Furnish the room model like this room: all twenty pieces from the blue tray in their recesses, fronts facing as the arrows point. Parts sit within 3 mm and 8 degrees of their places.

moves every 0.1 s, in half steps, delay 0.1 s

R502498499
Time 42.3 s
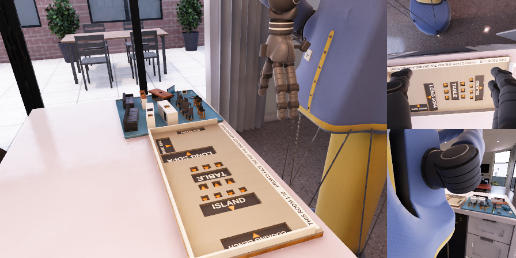C527 R553574434501600500513500401152t500408677i515590678m485590678e524461537

hold
R502500501
Re494498498
Re493494496
Re491492495
Re489494495
Re489492495
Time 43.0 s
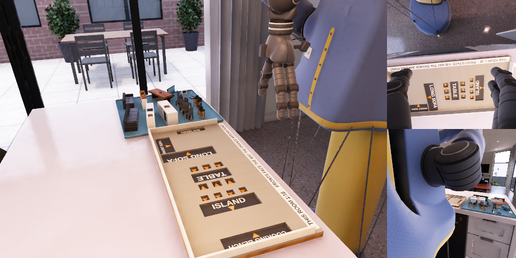C527 R553574434501600500513500401152t500408677i515590678m485590678e523460536

R502500499e488490492
Re488488492
Re486486492
Re486486492
Re486486492
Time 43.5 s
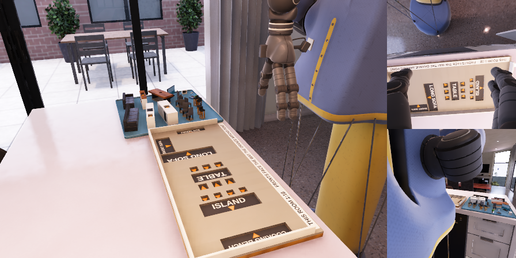C527 R553574434501600500513500401152t500408677i515590678m485590678e520456533

Re486486492
Re486486490
Re486486490
Re486486490
Re488484490
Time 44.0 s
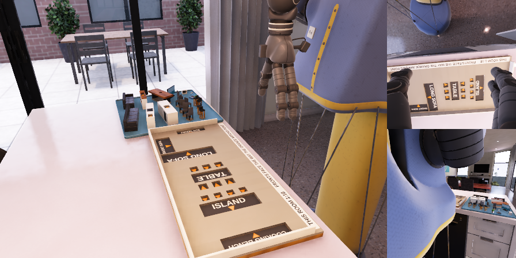C527 R553574434501600500513500401152t500408677i515590678m485590678e517452530

Re488486490
R502498501e488486490
Re488486490
Re488486490
Re488486490
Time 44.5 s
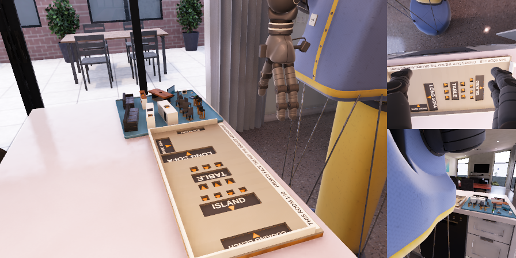C527 R553574434501600500513500401152t500408677i515590678m485590678e515447527

Re490486491
Re492488493
Re494492494
R502496501e495494496
R502494501e494494498
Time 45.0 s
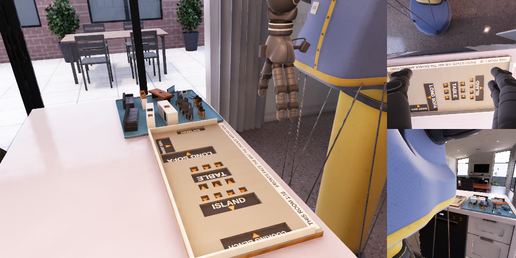C527 R553575434501600500513500401152t500408677i515590678m485590678e513443524

Re496496499
hold
hold
hold
hold
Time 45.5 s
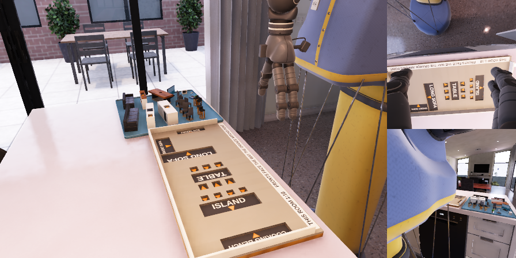C527 R553574434501600500513500401152t500408677i515590678m485590678e512442524

hold
B498504502
B493514507
B487526512
B481537517
B476545522
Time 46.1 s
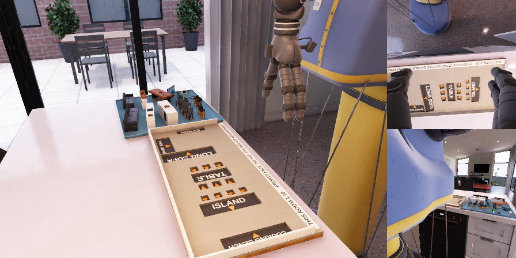C527 R558574428501600499515499401152t500408677i515590678m485590678e516442515

B472551525
B471553526
B472553526
B474549524
B477543521
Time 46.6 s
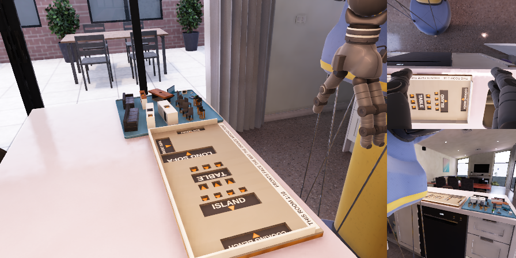C527 R587574394501600500524500403152t500408677i515590678m485590678e536442479

B482534516
B488523511
B494511505
hold
hold
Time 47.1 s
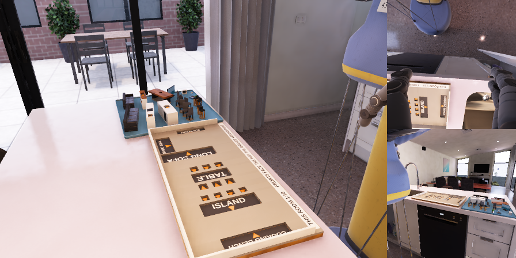C527 R604574376501600501529500404152t500408677i515590678m485590678e548442459

hold
hold
hold
hold
hold
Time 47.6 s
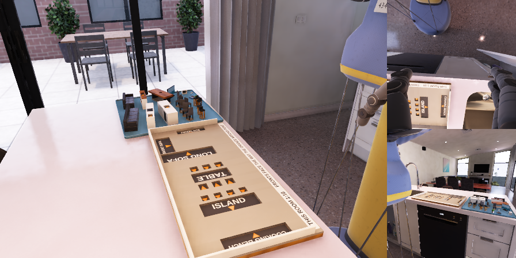C527 R603574377501600500529500404152t500408677i515590678m485590678e549442459

hold
E499500
E483500
R504498500 E455500
E425500
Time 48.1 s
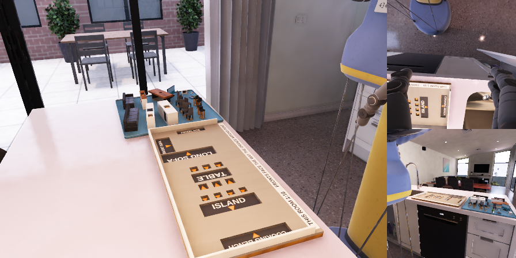C527 R603574377501600500529500404152t500408677i515590678m485590678e549442459

E407500
E410500
E435500
hold
hold
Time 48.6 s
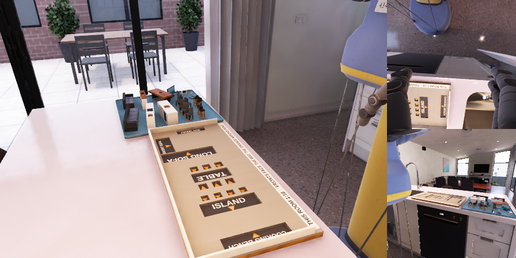C527 R603574377501600500529500404152t500408677i515590678m485590678e549442459

hold
hold
hold
hold
R492500518t500501500i500499500m500499500
R481502538500504500500t500510500i500490500m500490500
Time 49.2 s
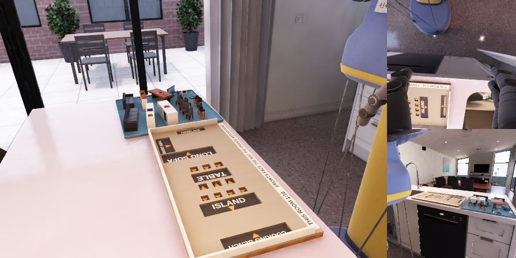C527 R603574377501600500529500404152t500408677i515590678m485590678e549442459

R468504563500510500500t500512500i500488500m500488500
R458508583500514500500t500511500i500489500m500489500e454502575
R452508593500516500500t500508499i500490499m500490499e452500587
R452508595500518500500t500507500i500489500m500489500e450506593
R452508595500518500500t500506500i500489500m500489500e454508595
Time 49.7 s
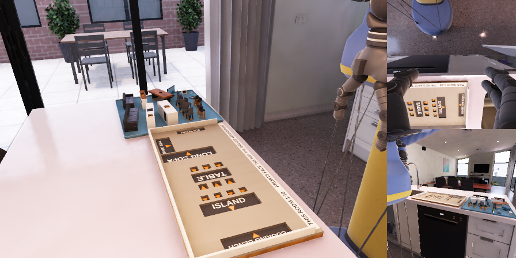C527 R593576397501600499518499402128t500423677i515574678m485574678e539442475

R450508593500518500500t500506500i500489500m500489500e458506599
R452508591502518500500t500507500i500489500m500489500e462506599
R452510593502518500500t500507500i500489500m500489500e466508601
R452508591502518500500t500508500i500489500m500489500e470510605
R450508593502518502500t500508500i500488500m500488500e475510609
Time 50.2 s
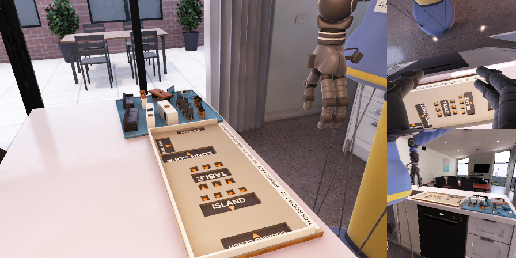C527 R579579423501600499501499400102t500433677i515558678m485558678e528444502

R450510593500518502500t500509500i500488500m500488500e481512610
R452508591500518500500t500509500i500488500m500488500e487508612
R452508593502518500500t500509500i500488500m500488500
R452508593502518500500t500509500i500488500m500488500
R450508591502518500500t500510500i500488500m500488500e499518620
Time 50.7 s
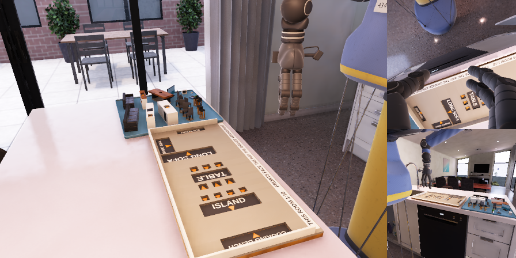C527 R565582449501600498484498401072t500446677i515541678m485541678e523446533

R450508593502518502500t500511500i500487500m500487500e505514622
R452508593500518502500t500512500i500487500m500487500e513516620
R452508593500518502500t500512500i500494500m500494500e519518622
R452508591502518500500t500513500i500494500m500494500e523520619
R452508591502518500500t500513500e527526617
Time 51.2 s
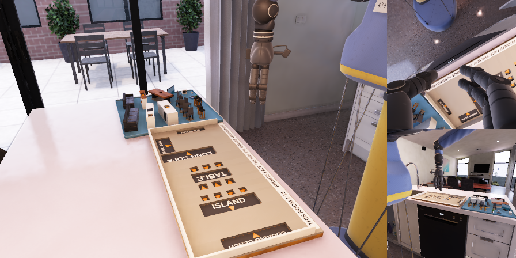C527 R551585474501600497467498406040t500462677i515525678m485525678e525450566

R452508591502518502500t500506500i500498500m500498500e533522615
R450508593500518502500t500503499i500496499m500496499e541524613
R452508593502518502500t500504500i500499500m500499500e543526611
R452508593502518502500t500504499i500498499m500498499e547526607
R452508591502518500500t500506499i500497499m500497499e548530599
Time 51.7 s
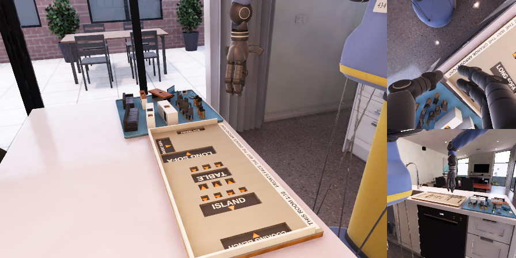C527 R537588500500600497452498412025t500473677i515521678m485521678e535456597

R452508593500518500500t500503500i500501500m500501500e554528597
R450508593500518502500
R452508593502520502500
R452508591502520502500
R452508589502518502500e552532569
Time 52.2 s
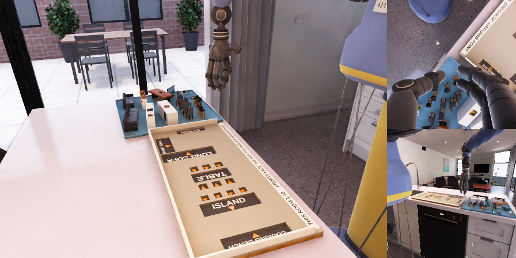C527 R524591525500600497437498422022t500477677i515521678m485521678e550464622

R452510591502518502500e549526559
R452514591502518502500e547530555
R452518591502518502500e545532551
R452522589502518502500
R454526585500518502500e537552541
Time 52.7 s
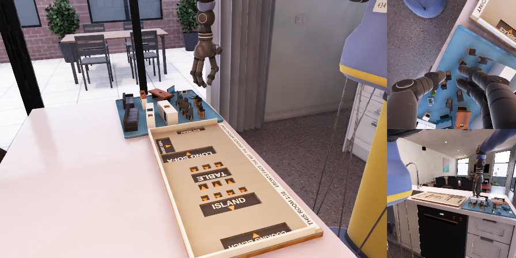C527 R510596551499600497425497434022t500477677i515522678m485522678e563472638

R458534581500518502500e531550533
R468540565502514502500e519538522
R475542545502512502500e508526512
R489536522502508502500e502528506
R496528508502504502500e500530504
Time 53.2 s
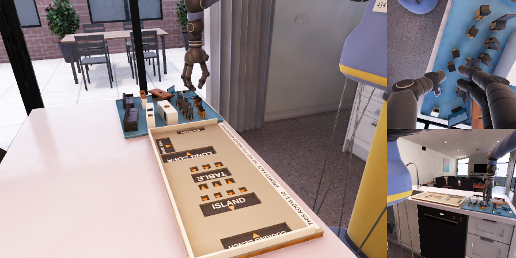C527 R500607569499600497417498445022t500477677i515522678m485522678e569482645

R500514502500502502500e502522504
R502502500
hold
hold
hold
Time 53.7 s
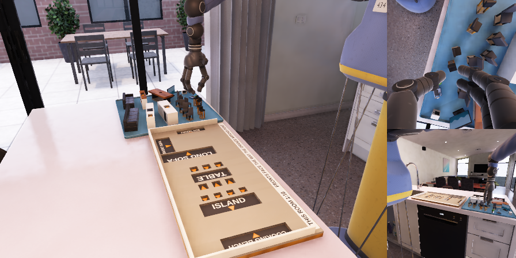C527 R500610570498600497416497446022t500477677i515522678m485522678e570486646

hold
R504494496
hold
R504494496
hold
hold
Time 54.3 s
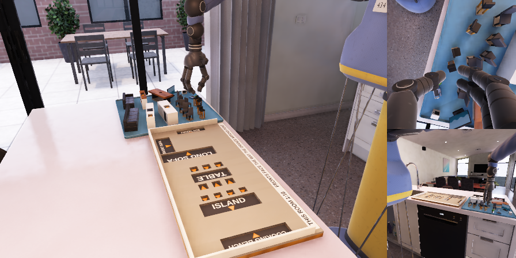C527 R500610569498600497416497446022t500477677i515522678m485522678e570486646

R502504500500502500500
R500514500500504500500
R500528500
R502536498
R504532498e494528496
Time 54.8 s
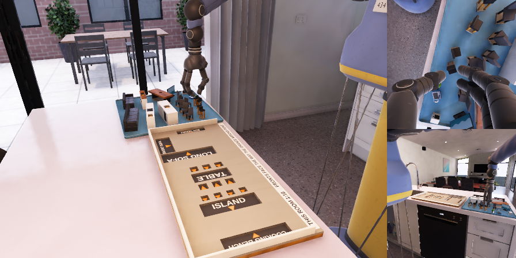C527 R499614569498600497415497448022t500477677i515522678m485522678e569487645

R504520498e500526502
R504508500
R502500498
hold
Rt500504500i500496500m500496500
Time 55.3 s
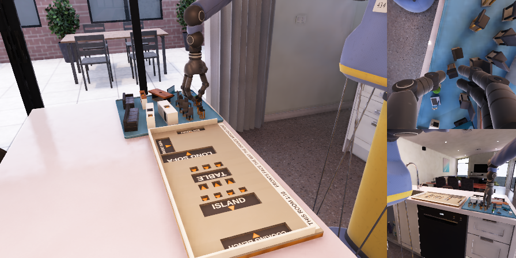C527 R500619569498600497415497447022t500477677i515522678m485522678e568491645

Rt500505500i500495500m500495500
Rt500505500
Rt500505500i500495500m500495500
Rt500501500i500499500m500495500
Rm500495500
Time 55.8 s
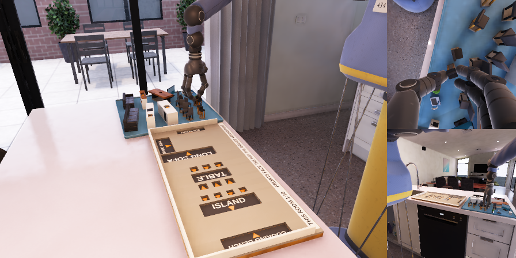C527 R499619569498600497415497447012t500482677i515518679m485516678e568491645

Rt500499499i500500499m500495500
Rm500495500
Rm500495500
Rt500501500i500499500m500500499
Rt500504499i500497499m500499499
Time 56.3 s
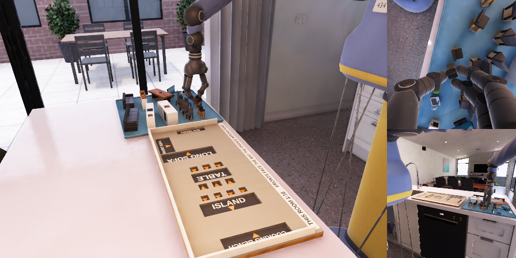C527 R500619569498600497415497447010t500481676i515518678m485509678e568491645

Rt500507498i500494498m500498498
Rt500508497m500496498
Ri500493498
hold
Rm500499500
